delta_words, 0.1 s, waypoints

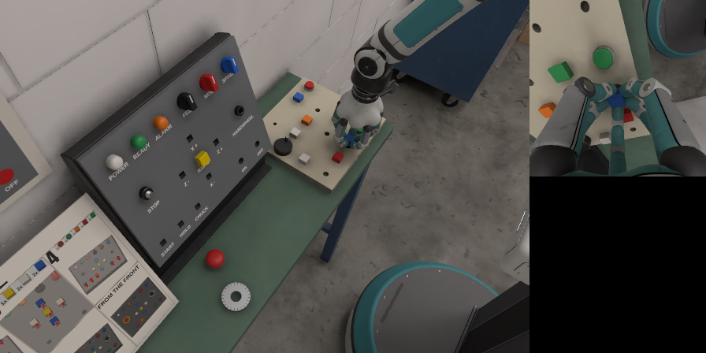R 238 802 659, 0 100 0, -31 0 -95, 18, tips 0 -17 146, 16 -4 145, 10 13 146, -10 14 146, -17 -5 146. Base. Camera 831, 3 83 56, 100 -4 0

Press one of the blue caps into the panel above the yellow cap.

R up 37 near 9 tipaway 0 close 15t500514492i482505488m487485488r511484488l521507487 B500500500
